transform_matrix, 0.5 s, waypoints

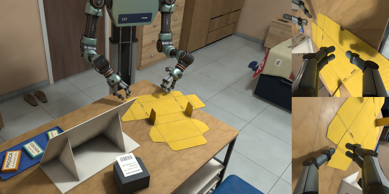R 529 -191 51, 43 48 -77, 51 57 64, 25, tips 0 -22 146, 12 21 147, -12 21 147. L 525 69 50, 27 -65 -71, -27 65 -71, 26, tips 0 22 145, 12 -21 147, -12 -21 147. Base. Camera 1807 -626 955, -76 34 -56, 36 93 7
right matrix: -0.742 0.514 0.430 0.529 0.670 0.569 0.477 -0.191 0.000 0.642 -0.767 0.051; gripper: 0.025; thumb: 0.000 -0.022 0.146; index: 0.012 0.021 0.147; middle: -0.012 0.021 0.147
left matrix: -0.925 -0.270 0.266 0.525 -0.379 0.654 -0.655 0.069 0.002 -0.707 -0.707 0.050; gripper: 0.026; thumb: 0.000 0.022 0.145; index: 0.012 -0.021 0.147; middle: -0.012 -0.021 0.147
base: 0.000 0.000 0.000

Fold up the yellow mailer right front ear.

right matrix: -0.742 0.514 0.430 0.528 0.670 0.569 0.477 -0.180 0.000 0.642 -0.767 0.027; gripper: 0.026
left matrix: -0.928 -0.267 0.260 0.524 -0.373 0.656 -0.656 0.070 0.004 -0.706 -0.709 0.014; thumb: 0.000 0.022 0.146
